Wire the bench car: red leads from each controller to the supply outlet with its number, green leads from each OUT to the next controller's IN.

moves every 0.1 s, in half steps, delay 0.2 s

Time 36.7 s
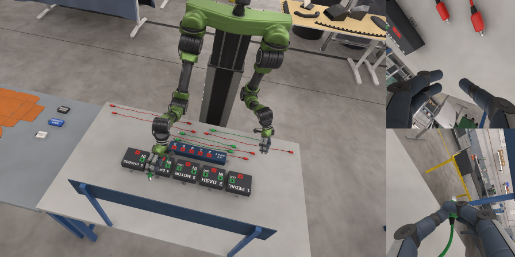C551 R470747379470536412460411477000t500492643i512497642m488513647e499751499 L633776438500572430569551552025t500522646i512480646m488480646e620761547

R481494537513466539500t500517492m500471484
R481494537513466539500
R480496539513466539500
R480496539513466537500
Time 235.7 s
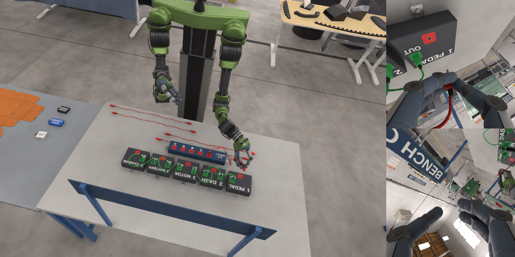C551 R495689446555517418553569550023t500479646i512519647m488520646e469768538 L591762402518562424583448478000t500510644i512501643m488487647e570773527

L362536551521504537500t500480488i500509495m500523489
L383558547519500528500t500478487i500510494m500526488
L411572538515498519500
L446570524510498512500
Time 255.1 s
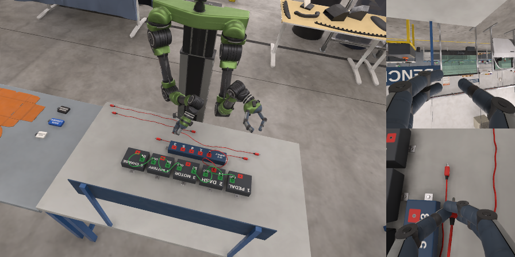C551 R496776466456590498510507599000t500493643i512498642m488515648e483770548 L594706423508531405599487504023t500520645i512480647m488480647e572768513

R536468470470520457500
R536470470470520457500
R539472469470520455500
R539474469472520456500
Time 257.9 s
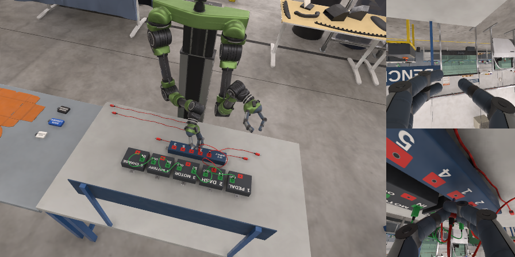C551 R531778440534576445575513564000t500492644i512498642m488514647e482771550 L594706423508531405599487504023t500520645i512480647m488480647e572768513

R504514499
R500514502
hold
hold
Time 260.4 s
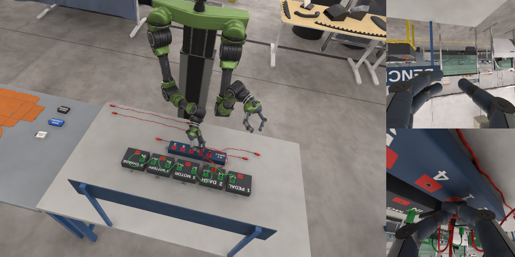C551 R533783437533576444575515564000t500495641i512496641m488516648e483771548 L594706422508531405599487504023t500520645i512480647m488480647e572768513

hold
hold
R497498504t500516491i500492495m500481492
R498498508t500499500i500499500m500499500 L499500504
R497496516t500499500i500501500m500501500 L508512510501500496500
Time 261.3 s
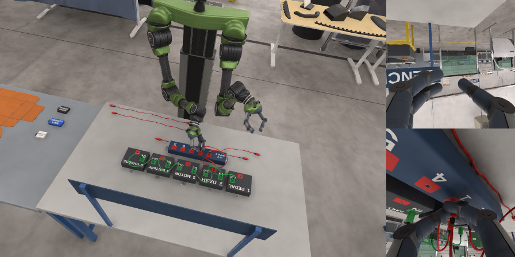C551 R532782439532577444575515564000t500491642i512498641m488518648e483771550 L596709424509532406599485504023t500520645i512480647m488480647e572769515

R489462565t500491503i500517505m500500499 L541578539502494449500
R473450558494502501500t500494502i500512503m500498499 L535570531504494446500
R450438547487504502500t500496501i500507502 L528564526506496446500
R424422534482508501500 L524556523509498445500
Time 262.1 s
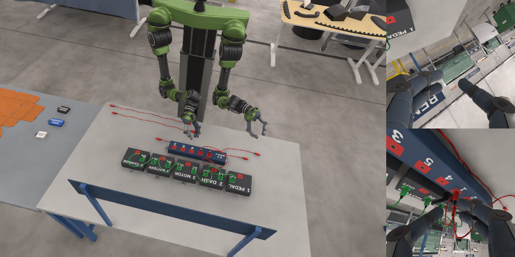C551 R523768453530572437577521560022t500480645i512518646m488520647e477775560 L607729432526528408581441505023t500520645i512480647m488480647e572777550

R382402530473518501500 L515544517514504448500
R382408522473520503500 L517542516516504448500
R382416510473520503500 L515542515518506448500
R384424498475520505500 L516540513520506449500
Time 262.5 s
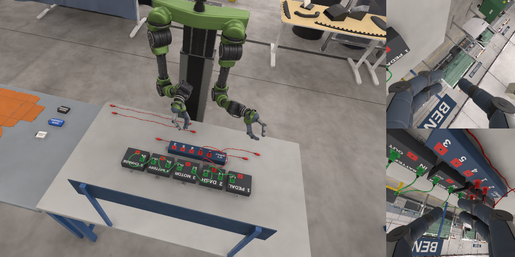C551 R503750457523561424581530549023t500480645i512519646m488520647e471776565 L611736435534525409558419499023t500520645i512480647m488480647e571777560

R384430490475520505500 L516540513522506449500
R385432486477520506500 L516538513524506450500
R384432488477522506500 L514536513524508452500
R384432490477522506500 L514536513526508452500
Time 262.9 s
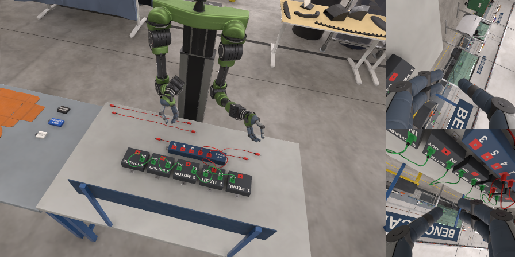C551 R487740457515552416585537538023t500479645i512519646m488520647e468777568 L613742436538525411538408490023t500520645i512480647m488480647e569776566

R383432494477522506500 L514536513527510454500
R382434498477522506500 L514536513529510455500
R384434502477522506500 L514534513529510455500
R383434506477524506500 L514534513531510457500
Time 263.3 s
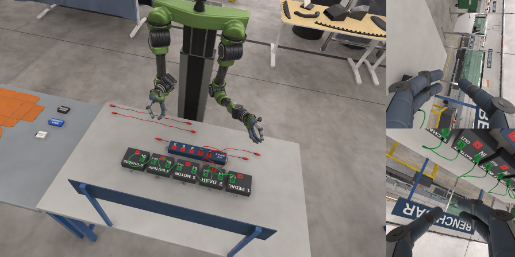C551 R467728454503540409587543522023t500479645i512519646m488520647e467777566 L616748438541527413509404474023t500520645i512480647m488480647e567776570

R384434508477524506500 L514532513533508457500
R384434512477524506500 L512532512534508460500
R385434514477522506500 L512532512536508460500
R384432518478522508500 L512532512538510462500
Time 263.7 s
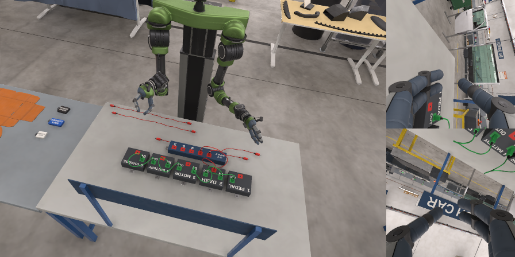C551 R449718454491529405588548506023t500479645i512519646m488520647e465776564 L618753440544531416486410459023t500520645i512480647m488480647e565776571

R386432523478522508500 L514532513540510463500
R387432525478524506500 L514530511542508463500
R389432527478522506500 L512530511541508465500
R388432531478522506500 L512528511543506466500
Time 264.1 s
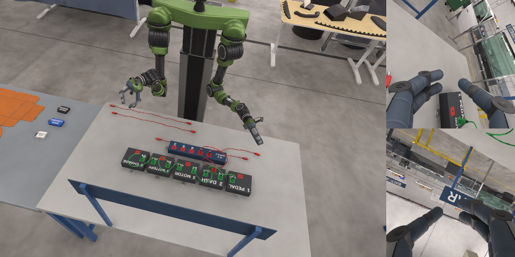C551 R431708457480518404586551491023t500479645i512519646m488520647e463776561 L619759441547539420466425444023t500520645i512480647m488480647e564776570

R390432534478522506500 L512528511543506468500
R389430538478522506500 L512528511545506468500
R392430540478520506500 L512528511545504470500
R394430545478520508500 L511528508546504470500
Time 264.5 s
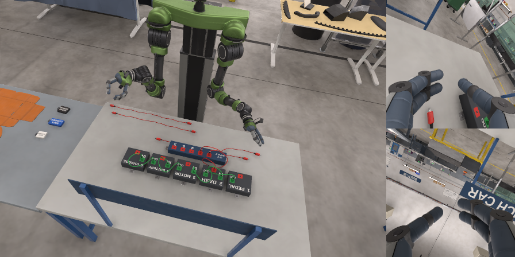C551 R414697461468506405582551476023t500479645i512519646m488520647e459775556 L621764443552547428452446431023t500520645i512480647m488480647e564776568

R395430547478520508500 L511528508546502472500
R397428549478520508500 L511526508548502473500
R398426552477518506500 L511526508548500475500
R400428554478516506500 L511526508548498475500
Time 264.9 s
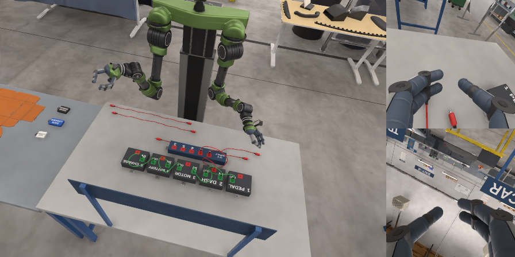C551 R397687467459494409577551462023t500479645i512519646m488520647e453773552 L623768444558554439444473422023t500520645i512480647m488480647e566777564

R406430555478516506500 L509526506548496475500
R421440548482512507500 L509528506549494477500
R439452539485510505500 L507528505549492479500
R464470526 L507534505544492482500
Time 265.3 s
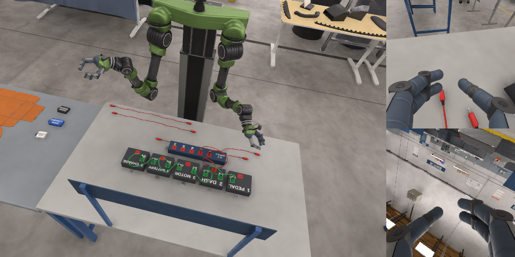C551 R382676475452483414572548450023t500479645i512519646m488520647e445770548 L625773445567559454443501418023t500520645i512480647m488480647e569777558

L505538505538492485500
R495492507 L504540503527494489500
L504536503
L502524502
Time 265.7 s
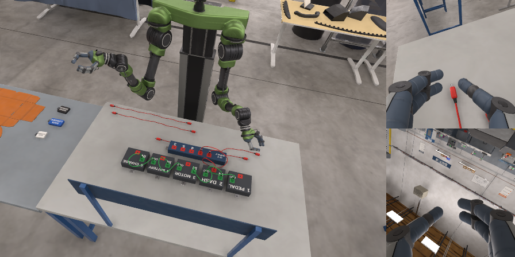C551 R376671478450478416570547446023t500479645i512519646m488520647e440769546 L626778446574561471447525419023t500520645i512480647m488480647e572777552

hold
hold
hold
hold
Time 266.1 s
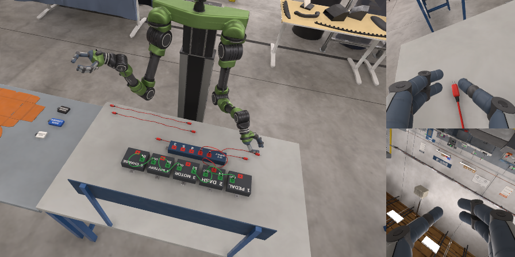C551 R376671478450478417570546445023t500479645i512519646m488520647e439768546 L626782446576560475449530419023t500520645i512480647m488480647e572777551

hold
hold
L502500500
R504500503 L504500501
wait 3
R502498502
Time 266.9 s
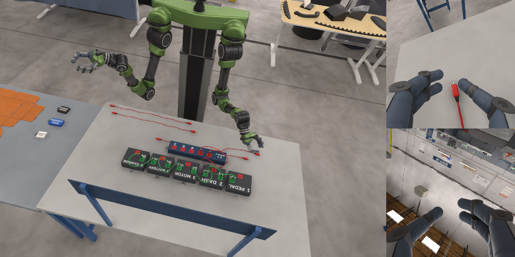C551 R376671478449478417570546445023t500479645i512519646m488520647e440769546 L626782446576560474449530419023t500520645i512480647m488480647e572777551

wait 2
L500518502
L500536502
L499554504
L499560504498500500500
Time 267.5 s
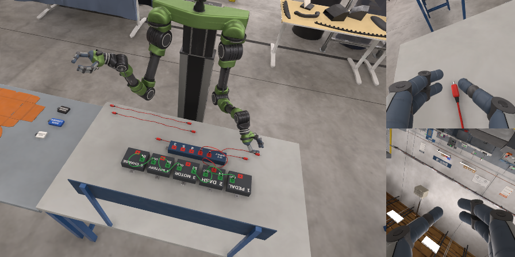C551 R376671478450478417570546445023t500479645i512519646m488520647e440769546 L626783446576560474449530419023t500520645i512480647m488480647e572777551

L500558502
L500550502t500497501i500505500m500505500
L500536502t500496501i500506500
L500522502t500495500i500506500m500505500
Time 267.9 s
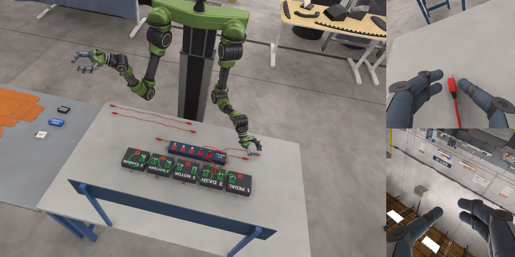C551 R376671478450478417570546445023t500479645i512519646m488520647e440769546 L626792446576560474449530419023t500520645i512480647m488480647e571777554

Lt500494500i500506500m500505500
Lt500494500i500506500m500505500
L502502502t500494500i500506500m500505500
Lt500499500i500506500m500501500
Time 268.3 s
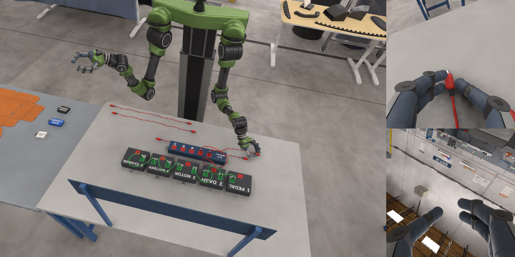C551 R376671478450478417570546445023t500479645i512519646m488520647e440769546 L626796446576560474449529419010t500514646i512487647m488486647e571777556

Lt500498499i500504499m500502499
Lt500488495i500507496m500510496
Lt500478489i500513493m500517493
Lt500473484i500518490m500524489
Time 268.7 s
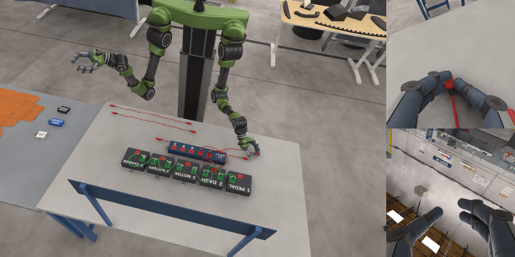C551 R376671478450478417570546445023t500479645i512519646m488520647e440769546 L626796446576560474449529419005t500512646i512494647m488487647e571777556

Lt500476486i500514493m500525488
Lt500479488m500527487
hold
hold
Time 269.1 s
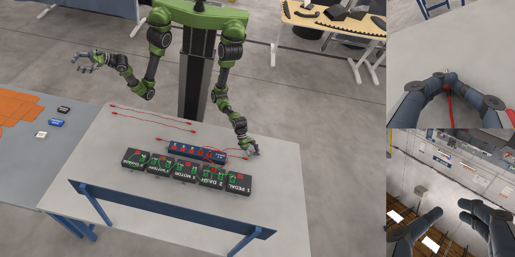C551 R376671478450478417570546445023t500479645i512519646m488520647e440769546 L626796446576560474449530419000t500507643i512502642m488485648e571777556

L502488502
L500472500500500502500
L497444493498498508500t500482490i500508495m500526487
L491424482495496515500t500488494i500503498m500522490
L484422468492496529500t500494498i500499501m500517493
L478434455490494539500
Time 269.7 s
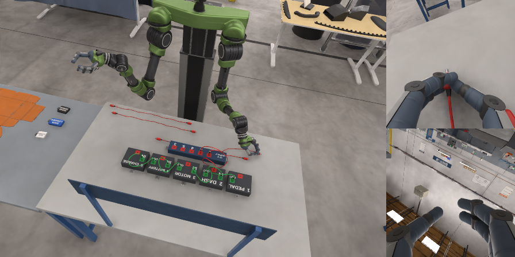C551 R376671478450478417570546445023t500479645i512519646m488520647e440769546 L626793446575561474449529419000t500507643i512502642m488485648e571777555

L476448444491494547500
L473458438490494551500t500492497i500501499
L472464435492496553500
L472466434493496556500
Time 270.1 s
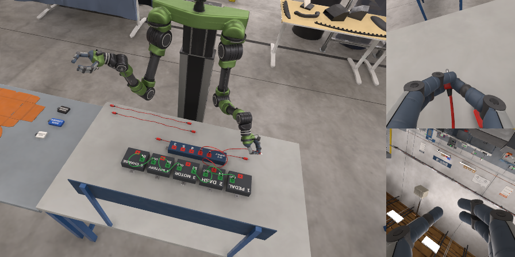C551 R376671478450478417570546445023t500479645i512519646m488520647e440769546 L623783440565572473447516417000t500509645i512500644m488486648e574777544

L472466434497498557500
L472466432500498555500
L474468432502500553500
L474472434506500554500
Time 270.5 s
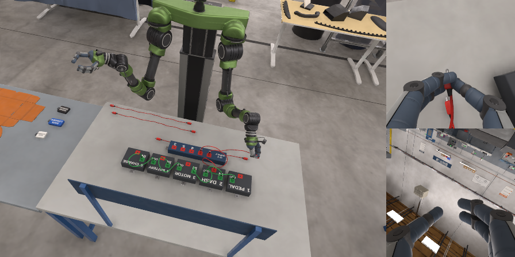C551 R376671478450478417570546445023t500479645i512519646m488520647e440769546 L618778429543586472447498415000t500509645i512500643m488486648e579774531

L474474436508500554500
L473476438510500555500
L474480444514500554500
L473482448516500552500
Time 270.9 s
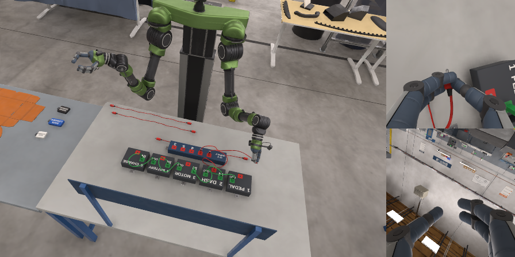C551 R376671478450478417570546445023t500479645i512519646m488520647e440769546 L614775420520594473449487415000t500509645i512500643m488486648e586769517

L475484452519500550500
L474486456519500550500
L471486460521500551500
L470488464523500549500
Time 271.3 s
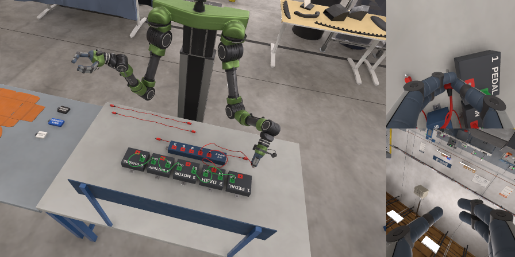C551 R376671478450478417570547445023t500479645i512519646m488520647e440769546 L609772410490598482455479413000t500509645i512500643m488486648e592762506

L472488468525498550500
L473488470525498548500
L473492472525496548500
L474500475526496544500
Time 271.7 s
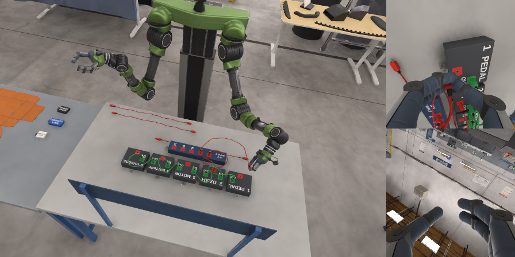C551 R376671478450478417570547445023t500479645i512519646m488520647e440769546 L604770404464593493461479411000t500509645i512500643m488486648e597754497

L477522481523496537500t500492497m500517492
L482542488519496528500
L489550494511498518500
L494546499
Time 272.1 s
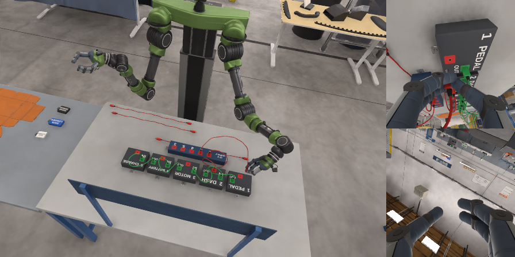C551 R377671478450478417570547445023t500479645i512519646m488520647e440769546 L599770400443582505467483407000t500509645i512500643m488486647e601746490

L498530502
hold
hold
hold
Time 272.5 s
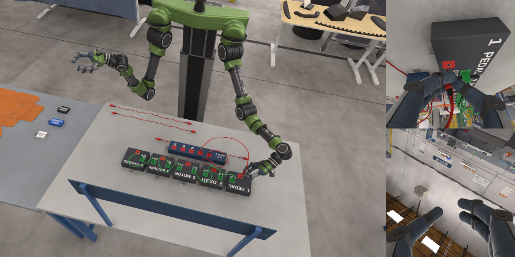C551 R377671478450478417570547445023t500479645i512519646m488520647e440769546 L598777399437577508469485406000t500509645i512500643m488487647e602745489

hold
L498498502
hold
hold
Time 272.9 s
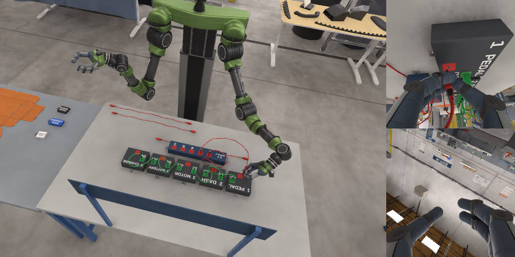C551 R376671478450478417570547445023t500479645i512519646m488520647e440769546 L598778399437577508469485406000t500509645i512500643m488487647e602745489

hold
L498496502
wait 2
L491500502494500499500
L485502503490500498500
L483504505486500497500
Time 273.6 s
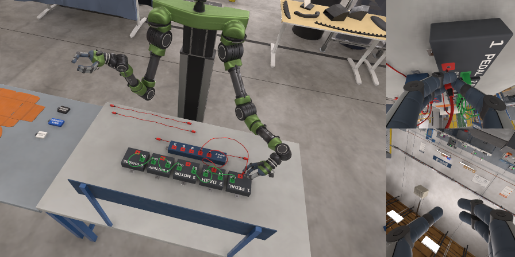C551 R377671478450478417570547445023t500479645i512519646m488520647e440769546 L598778399437577508469485406000t500509645i512500643m488487647e602745489

L483504503486500497500
L489508504
L493510503
L498512502
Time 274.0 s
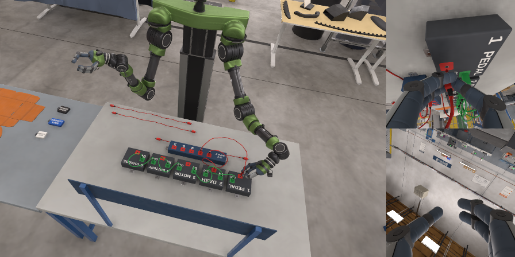C551 R376671478450478417570547445023t500479645i512519646m488520647e440769546 L596779399438578504469480407000t500509645i512500643m488487647e600748492

L498512502
L500508502
hold
Lt500491496i500502499m500518492
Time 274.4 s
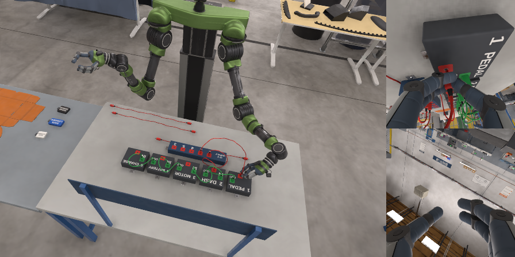C551 R376671478450478417570547445023t500479645i512519646m488520647e440769546 L595780399438578502469478408000t500509645i512500643m488487647e599749493

Lt500488495i500504498m500520491
Lt500485493i500505497m500522489
Lt500483491i500507496m500524488
L497504504t500477487i500511494m500528485
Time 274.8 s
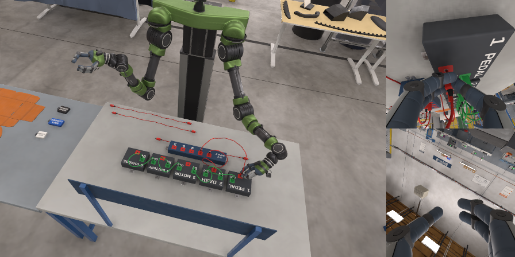C551 R376671478450478417570546445023t500479645i512519646m488520647e440769546 L595781399438578502469477408000t500509645i512501643m488487647e599749493

L495506503t500469480i500517489m500535479
L493512505t500469479m500536478
L493516503t500469480
L495520503500500498500
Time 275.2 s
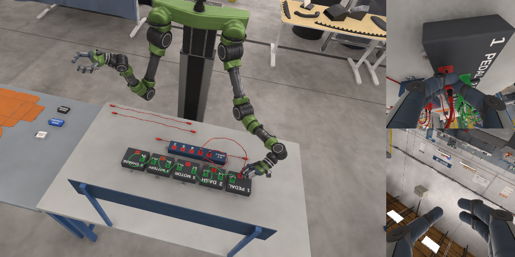C551 R376671478450478417570546445023t500479645i512519646m488520647e440769546 L595781399438578502469477408000t500508644i512504641m488487647e599749493

L496524501t500471481m500537477
L496528501
L496522501
hold
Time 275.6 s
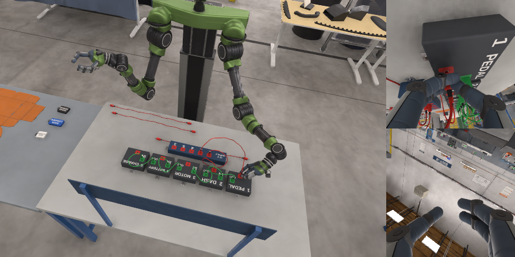C551 R376671479450478417570546445023t500479645i512519646m488520647e440769546 L595782399438578502469477408000t500507643i512505641m488487647e599749493

hold
hold
hold
L495516503
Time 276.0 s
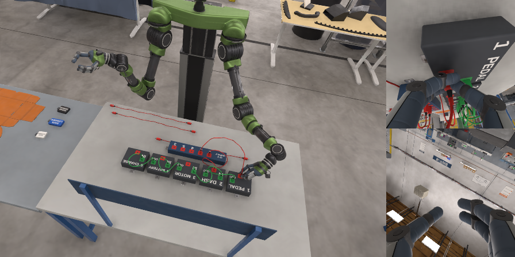C551 R376671479450478417570546445023t500479645i512519646m488520647e440769546 L595783399438579502469478408000t500507643i512505640m488486646e599749493

hold
L497504504
L497494504
L497492504
Lt500471482m500537476
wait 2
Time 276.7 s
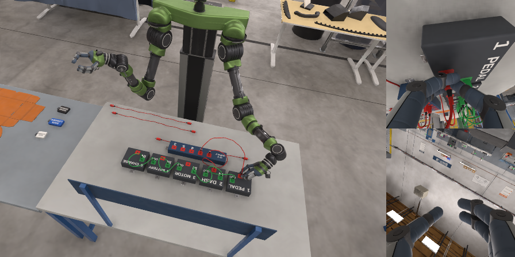C551 R377671478450478417570547445023t500479645i512519646m488520647e440769546 L595783399438579502469478408000t500507643i512505640m488486647e599750493

hold
L498494502
hold
hold
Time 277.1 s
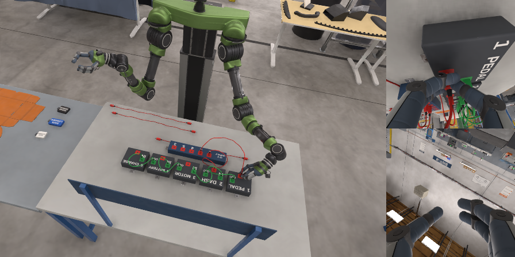C551 R377671478450478417570547445023t500479645i512519646m488520647e440769546 L595783399438579502469478408000t500507644i512505640m488486647e599750493

Lt500473484m500534480
L498496502t500486493i500507496m500519491
R500502502 L500496502t500501500i500499500m500501500
R505510497506500501500 L506486503t500502500i500498500m500499500
R513520486513498505500 L513474505t500503500i500497500m500498500
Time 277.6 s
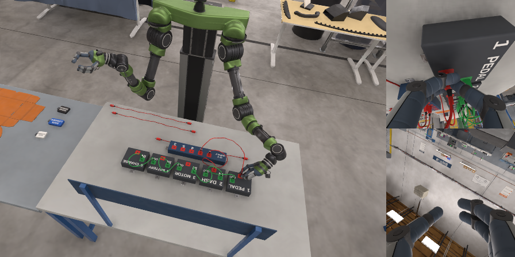C551 R377671478450478417570547445023t500479645i512519646m488520647e440769546 L595783399438579502469478408000t500508644i512505641m488486647e599750493

R524540470525496509500 L529452510494498497500t500503499i500497500m500497499
R534558452537492511500 L539434520489496494500t500507500i500486503m500493499
R542572441544492515500 L538434544480494488500t500508501i500482504m500495499
R547580438550490516500 L529442569470492484500t500507502i500483505m500499500
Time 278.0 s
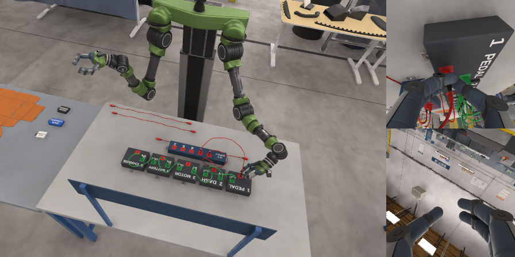C551 R378673476450481415569551448023t500479645i512519646m488520647e441769547 L596780399439579501469477408001t500511644i512502641m488483647e600749493

R549582438550490518500 L516458599465490481500i500489503
R548584440552492518500 L503470621463488481500t500503501i500494502
R550586442552492518500 L494478635465486481500i500496501
R551586445552492518500 L491482643467484481500
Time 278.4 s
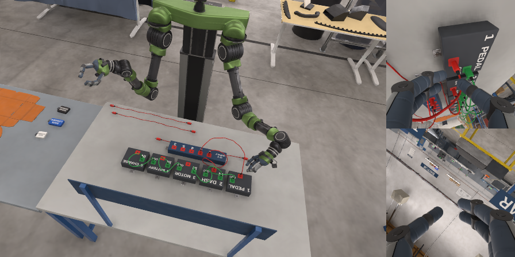C551 R385685467455499411566567466023t500479645i512519646m488520647e446771549 L602771407445583489471468410020t500519645i512485646m488480646e599757502

R553586449550490518500 L488486646472484484500
R554586451549490520500 L488488648476482487500
R553584455549490520500 L488488648482480488500
R553584459551492520500 L488488646483478491500
